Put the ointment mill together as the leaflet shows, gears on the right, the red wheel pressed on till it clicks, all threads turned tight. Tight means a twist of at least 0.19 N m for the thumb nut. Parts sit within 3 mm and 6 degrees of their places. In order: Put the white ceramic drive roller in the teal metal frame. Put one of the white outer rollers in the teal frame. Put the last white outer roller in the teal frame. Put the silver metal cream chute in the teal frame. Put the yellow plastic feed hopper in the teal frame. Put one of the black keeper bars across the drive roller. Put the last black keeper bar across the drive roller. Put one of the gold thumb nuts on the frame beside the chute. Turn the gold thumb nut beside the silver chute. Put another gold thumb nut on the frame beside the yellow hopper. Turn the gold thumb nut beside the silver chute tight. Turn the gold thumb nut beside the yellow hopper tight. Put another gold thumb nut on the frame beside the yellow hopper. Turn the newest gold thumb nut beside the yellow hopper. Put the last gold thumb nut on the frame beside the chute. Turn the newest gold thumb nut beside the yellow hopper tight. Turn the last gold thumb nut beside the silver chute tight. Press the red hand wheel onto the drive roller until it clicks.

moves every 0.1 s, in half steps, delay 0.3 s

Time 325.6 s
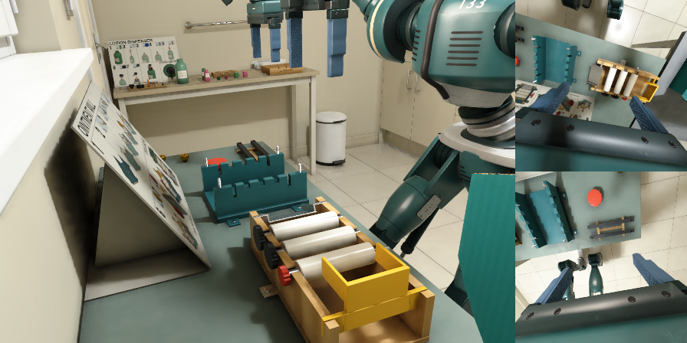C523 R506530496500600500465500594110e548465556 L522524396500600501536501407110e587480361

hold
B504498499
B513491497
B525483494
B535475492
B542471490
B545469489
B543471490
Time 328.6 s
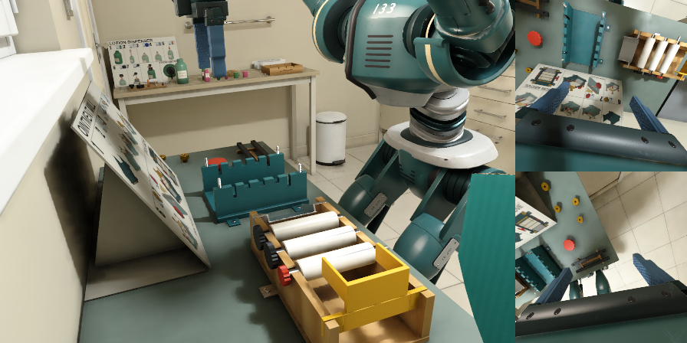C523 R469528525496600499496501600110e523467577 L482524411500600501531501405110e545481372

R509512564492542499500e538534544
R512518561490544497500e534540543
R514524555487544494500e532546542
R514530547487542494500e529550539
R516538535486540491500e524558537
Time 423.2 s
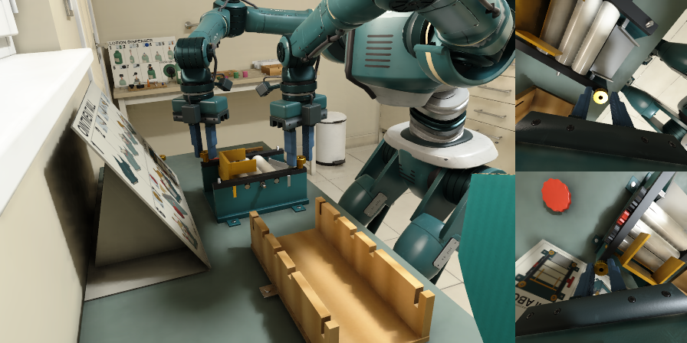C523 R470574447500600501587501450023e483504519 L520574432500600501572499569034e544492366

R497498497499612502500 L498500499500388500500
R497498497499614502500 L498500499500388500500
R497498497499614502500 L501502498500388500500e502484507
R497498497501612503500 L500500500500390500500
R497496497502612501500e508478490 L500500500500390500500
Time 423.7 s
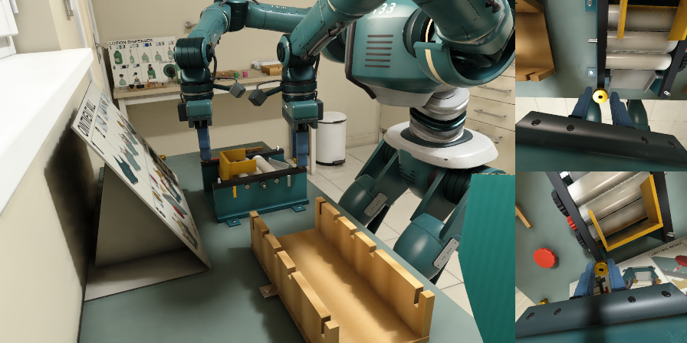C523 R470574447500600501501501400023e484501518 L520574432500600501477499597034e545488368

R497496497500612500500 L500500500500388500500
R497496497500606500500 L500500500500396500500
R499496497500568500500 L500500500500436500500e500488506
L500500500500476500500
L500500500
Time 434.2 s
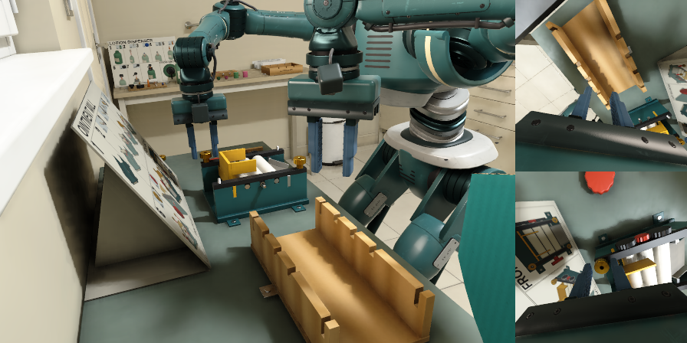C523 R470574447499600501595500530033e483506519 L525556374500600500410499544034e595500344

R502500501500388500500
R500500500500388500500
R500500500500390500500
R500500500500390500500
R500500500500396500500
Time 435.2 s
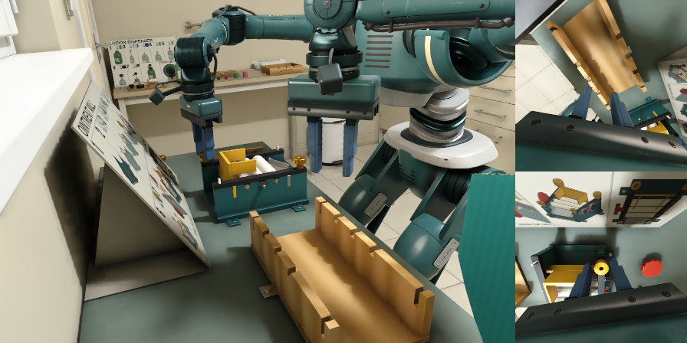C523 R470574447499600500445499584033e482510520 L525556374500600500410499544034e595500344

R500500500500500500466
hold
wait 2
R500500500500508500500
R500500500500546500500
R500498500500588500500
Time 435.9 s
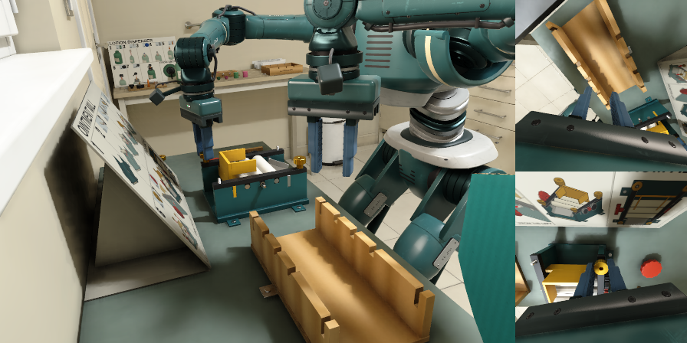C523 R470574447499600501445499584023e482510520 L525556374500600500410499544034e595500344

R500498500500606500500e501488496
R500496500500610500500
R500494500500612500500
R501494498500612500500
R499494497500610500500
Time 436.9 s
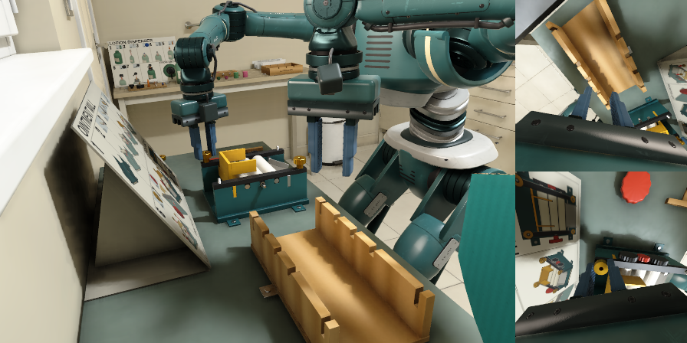C523 R470574447499600501583500555023e483507520 L525556374500600500410499544034e595501344

R499492497500610500500
R499492497500612500500e504480495
R499492497500612500500
R499492497500612500500
R499492497500610500500
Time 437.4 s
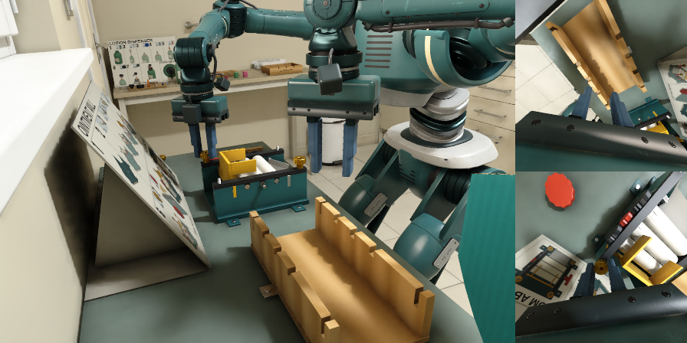C523 R470574447500600501590501457023e483505520 L525556374500600500410499544034e595500344

R499492497499610502500
R499492497501612503500
R499492497500612500500
R499492497500614500500
R499492496500614500500e507478492
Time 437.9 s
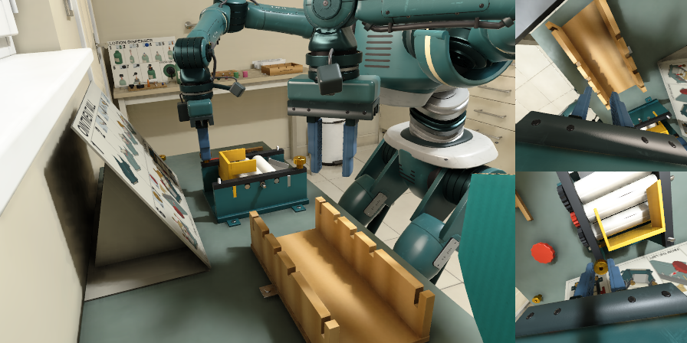C523 R470574447500600500510500400023e484501519 L525556374500600500410499544034e595500344

R501494496500614500500e508476490
R499494496499606502500
R499496497500568500500
R499496497498526499500
hold
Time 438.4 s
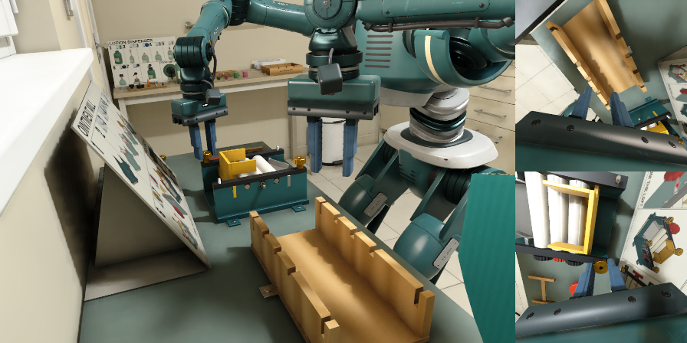C523 R470574447500600501420500440024e485497517 L525556374500600500410499544034e595500344

hold
R498498499499500502510
hold
hold
hold
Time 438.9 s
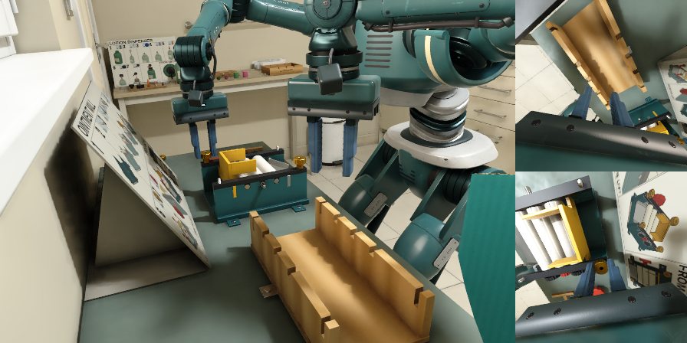C523 R470574447500600500406500467023e485495516 L525556374500600500410499544034e595500344

R499496502
R500476500
R497456501
R480448517498504499500
R461452536496510501500
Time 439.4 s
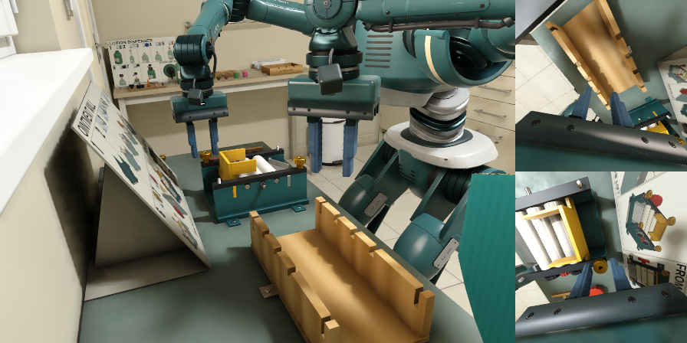C523 R470572447499600500406499467033e486495517 L525556374500600500410499544034e595500344

R441470557491518501500
R430492574486526504500
R428514586484532503500
R432528587484534503500
R433542581485534501500
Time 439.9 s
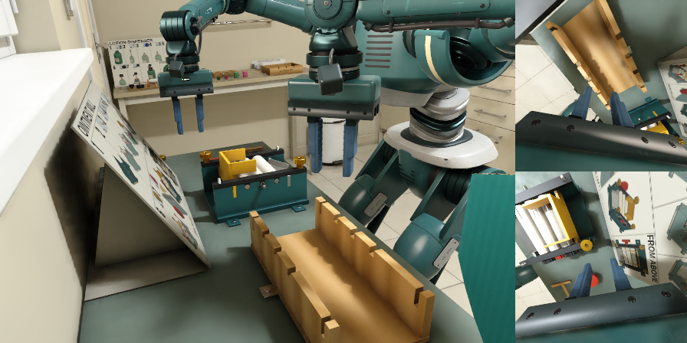C523 R460562456498600495403497477033e486490525 L525556374500600501410499544034e595500344

R431550574483534501500
R425556562481532500500
R417558547482532498500
R406554524482532498500
R400544503484530499500
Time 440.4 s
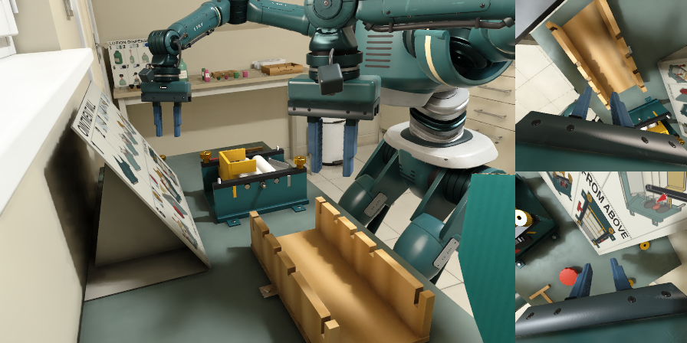C523 R442571477492598481401494509033e486497547 L525556374500600501410499544034e595500344

R408530487488522498500
R422522481492514499500
R455524483496506501500
R484526491
R497516495
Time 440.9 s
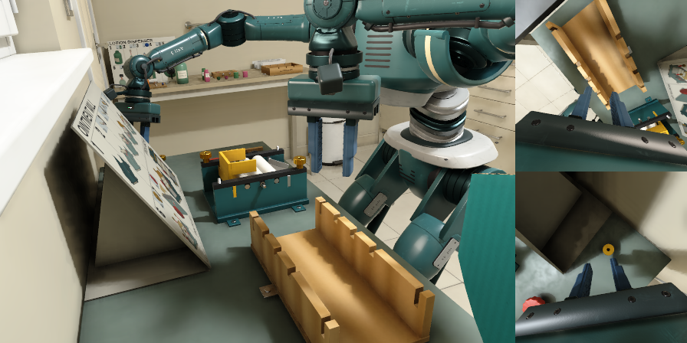C523 R417583480489594469406500533033e483512542 L525556374500600500410499544034e595500344

hold
hold
R498514493500500500507
R497526489
R498528487
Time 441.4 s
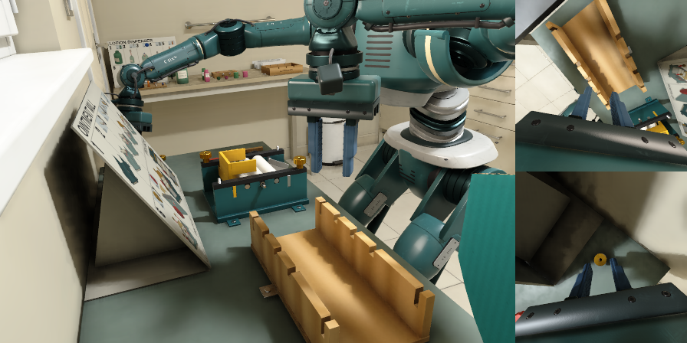C523 R413587479488594468406500535033e482518535 L525556374500600500410499544034e595500344

R497522491
R498522493
R498520493
R499512496
hold
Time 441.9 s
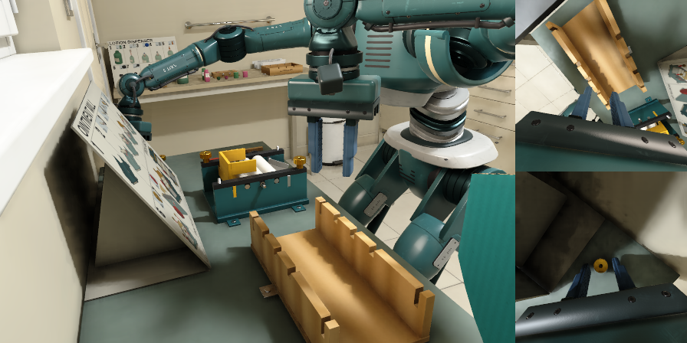C523 R412593476488594468406500535040e482522531 L525556374500600500410499544034e595500344

hold
hold
R500500500500502500460
hold
R500500500500500500500
hold
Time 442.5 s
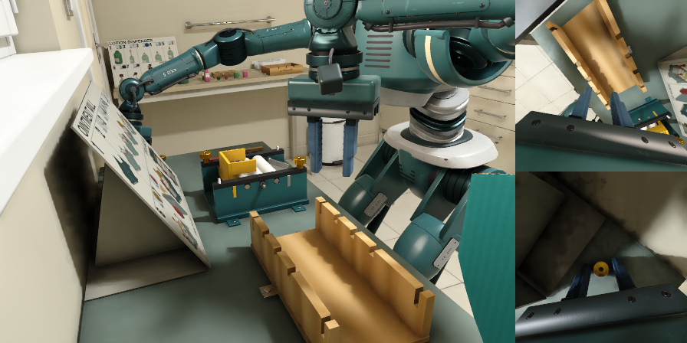C523 R412595475488594468406500535040e482524529 L525556374500600500410499544034e595500344

R500500500
hold
R500488500
R502466501
R520458511500496500500
R550468527502490501500
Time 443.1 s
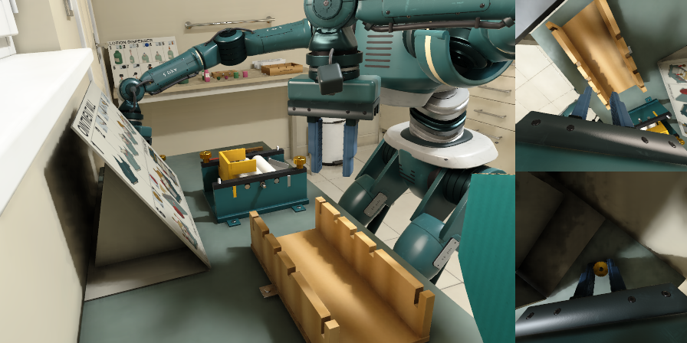C523 R412595475488594468406500535023e482524529 L525556374500600500410499544034e595500344

R575474535504482501500e512444592
R594462529506468500500
R606448511509454499500
R602438485509448499500
R591434460509446499500
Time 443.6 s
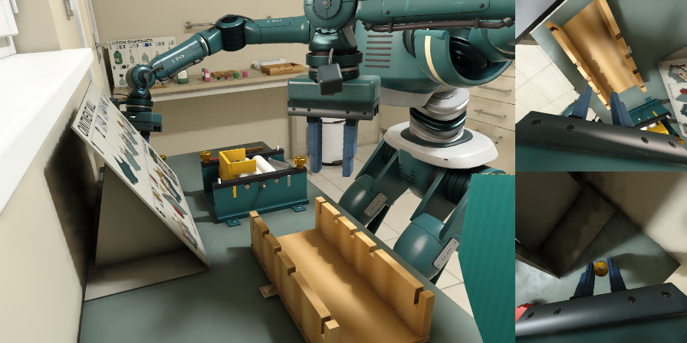C523 R422587480489594469404498529023e483513544 L525556374500600500410499544034e595500344

R580434436507446498500
R571438418503446497500
R563448409503446497500
R559456404501446496500
R557464397499446496500
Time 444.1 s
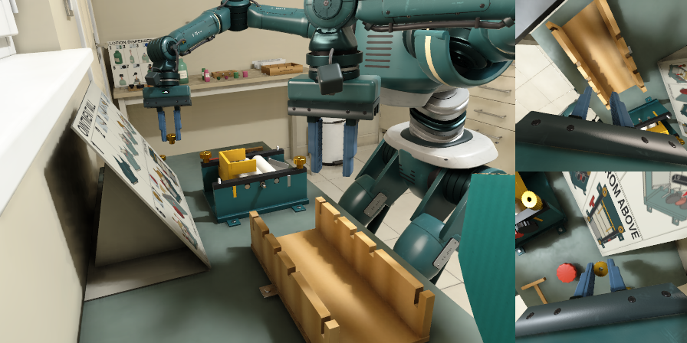C523 R447571474502596474401498484023e486501550 L525556374500600500410499544034e595500344

R556474394497448495500
R556484392496448494500
R558494395493448496500
R559506397493450496500
R560520402493456496500
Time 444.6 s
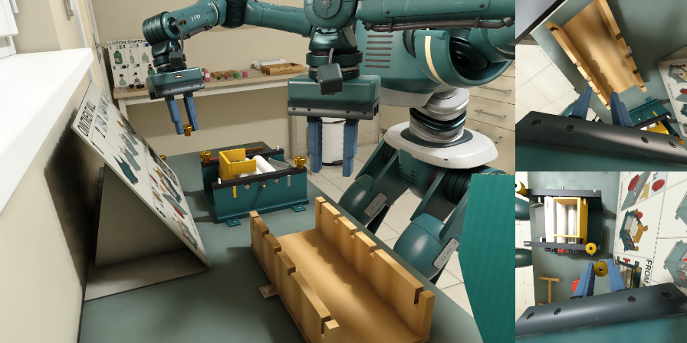C523 R463560448518596480422502438023e483499527 L525556374500600500410499544034e595500344

R553534416495470496500
R539542437496482499500
R521542467
R508534490
R500518500
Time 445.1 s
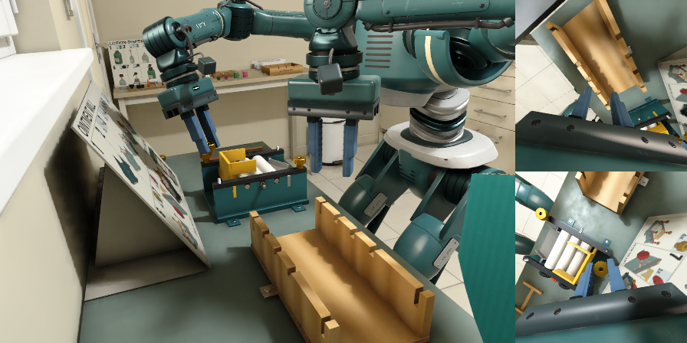C523 R478564421530594486454501411023e488507500 L525556374500600500410499544034e595500344

hold
hold
R500504500
R500508500
R500510500
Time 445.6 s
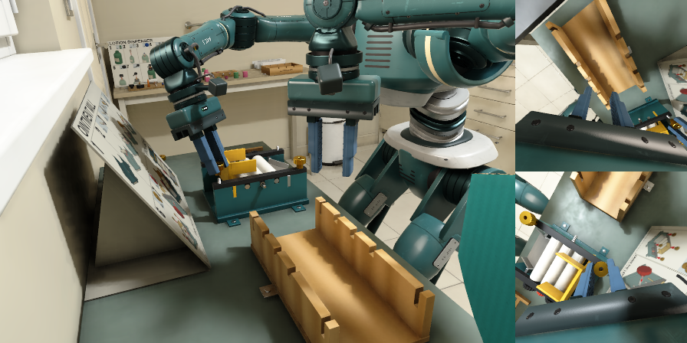C523 R481571417530594486457500410023e489511496 L525556374500600500410499544034e595500344

R500510500
R500512500
R499512502
hold
hold
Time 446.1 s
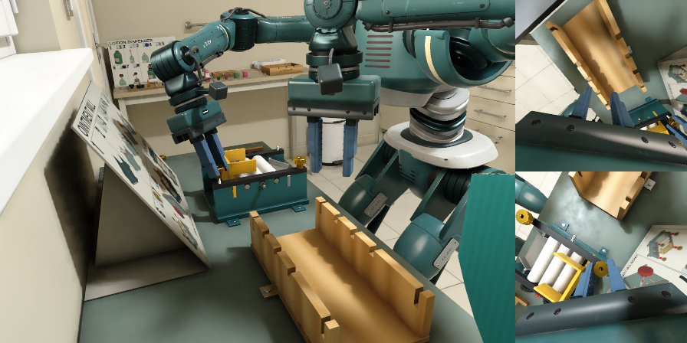C523 R481572417530594486457500410023e489512495 L525556374500600500410499544034e595500344

hold
hold
R500500500500500500510
hold
hold
R500500500
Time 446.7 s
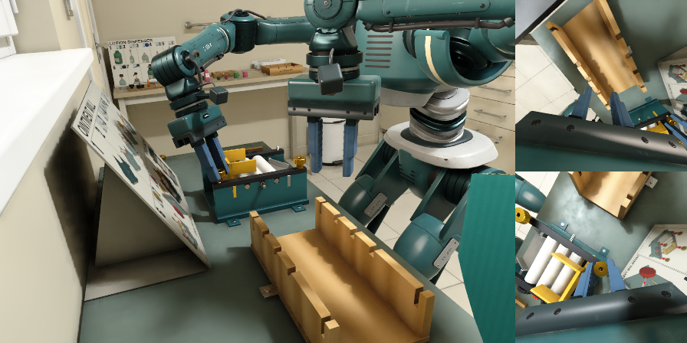C523 R481574417530594486457500410023e489513495 L525556374500600500410499544034e595500344

R497496501 L494500504500498500500
R492476504 L472502527500494500500
R482456511498496499500 L448504550500486500500e428458514
R464456539494482504500 L430504567498476499500e403450525
R450468568491462510500 L421504573500468500500e394456535
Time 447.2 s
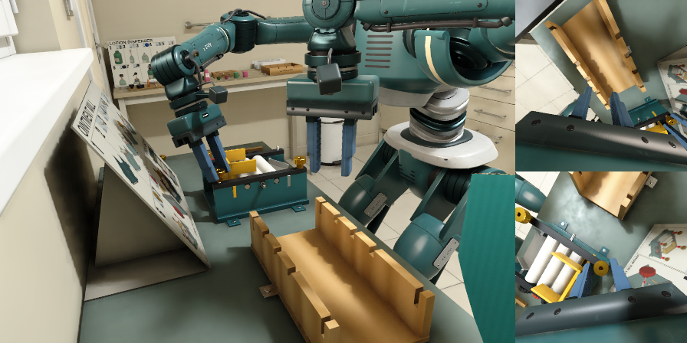C523 R481573418530594486457501410033e489513496 L524556375499600501410499543034e594500344

R445486585484436516500 L420502577500466500500e396464542
R444498587479414520500 L421502575502466501500e400470547
R446504588478404522500 L421502575501464503500
R446508588480400523500 L421504575499464502500
R448512588482400522500 L421508575500466500500
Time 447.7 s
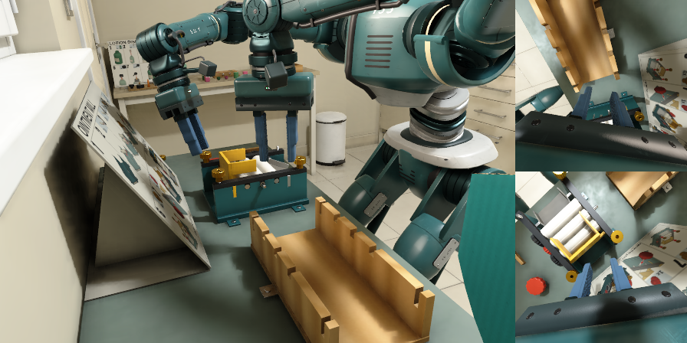C523 R469565432527596488492489401033e486508506 L505557394501600500402501519034e569489352

R448514588483400520500 L423514574502466501500
R448514588486398518500e497502562 L436528561501474503500
R448516588487398519500 L451540547499484502500
R449516586490398518500 L473540525499492502500
R449520586493398516500 L491532508
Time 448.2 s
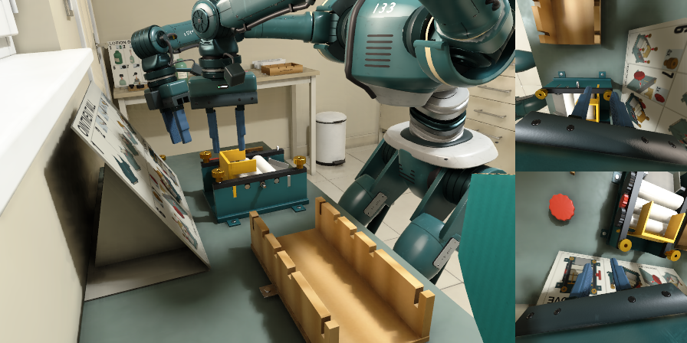C523 R455568456518598492576481438033e482510525 L484560414501600501401501487034e545486369

R449520586494398517500 L499518497
R449522586495396515500 L501506498
R451526587498396514500
R451530585500400513500
R452536583501418511500
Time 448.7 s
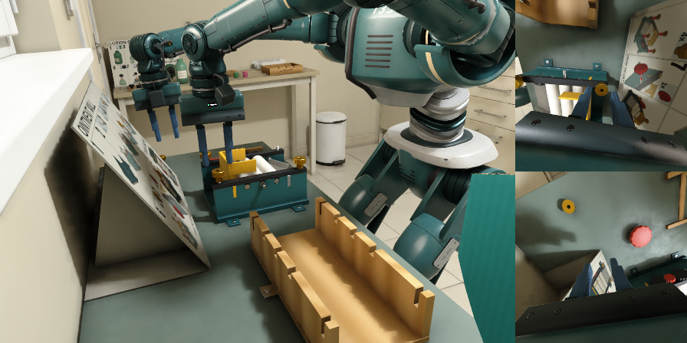C523 R441572480507600497596494528033e482512540 L479567419500600500402500482034e537490375

R456544576502440507500
R472548548503468503500
R490542518
R500524500499498502500
hold
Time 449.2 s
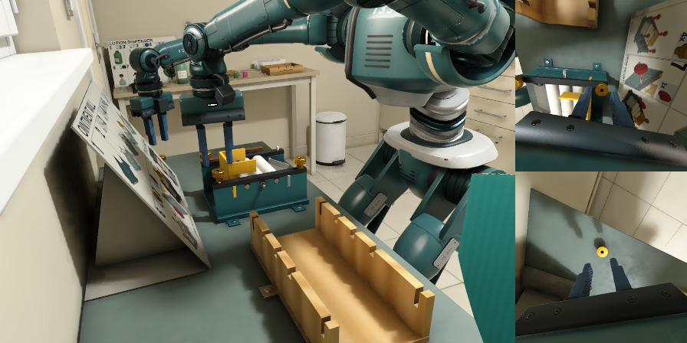C523 R429582501500600500553500585033e485517551 L480567419500600500402500482034e537490375

R500500500
hold
R498502499500500500507 L500502500500498500500
R500514500 L500512500502484501500
R500526500 L499520502502472501500
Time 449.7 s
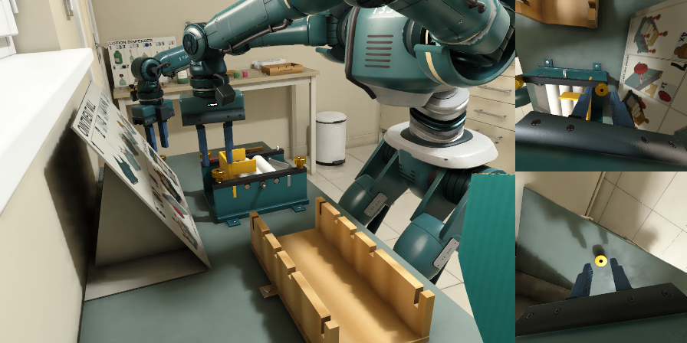C523 R428587502500600500551500586033e485519551 L480567419500600500402500482034e537490375

R500530500 L497522501500472500500
R500526500e498502493 L497520501500476500500
R500522500e499502496 L500520500500480500500
R500518500 L500520500500482500500e496500507
R500514500 L500512500
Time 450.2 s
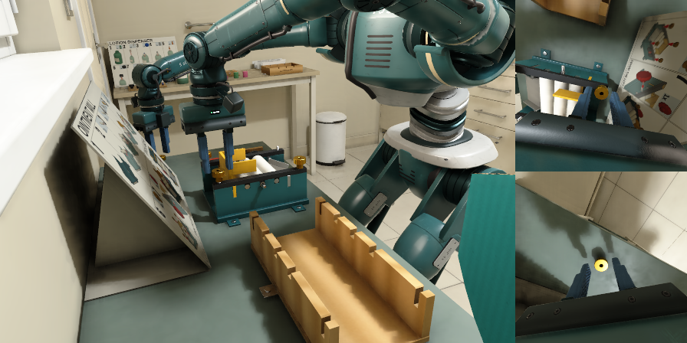C523 R428592502500600500551500586040e485521550 L479571419500600501406500465034e536491375

hold
hold
hold
R500500500500500500460 L500500500500500500467
hold
